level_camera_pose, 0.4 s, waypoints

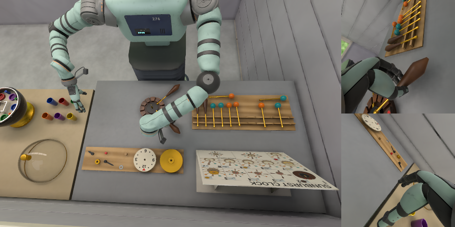R -495 779 371, -1 100 0, 7 0 -100, 81, tips 13 -10 103, 18 89 104, 3 90 105. L -54 835 265, -4 100 3, -71 -1 -70, 12, tips 13 -26 104, 20 -52 105, 5 -51 104. Base. Camera 1619, -6 93 36, 100 6 0
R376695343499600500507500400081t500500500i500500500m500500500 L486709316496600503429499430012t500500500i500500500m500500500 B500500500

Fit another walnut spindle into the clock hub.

L486713316496600504430499429000t502485495i499508497m500506497
